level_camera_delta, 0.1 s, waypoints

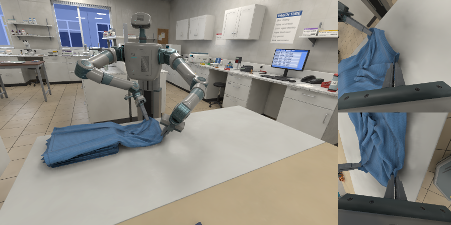R -143 511 1092, 43 80 -42, -31 56 77, 4. L -16 509 878, -35 79 50, 91 41 -1, 4. Base. Camera 555, 1 38 92, 100 -4 0

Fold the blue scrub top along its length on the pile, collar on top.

R502509501499494505501 L502511501495513501501 B500500500
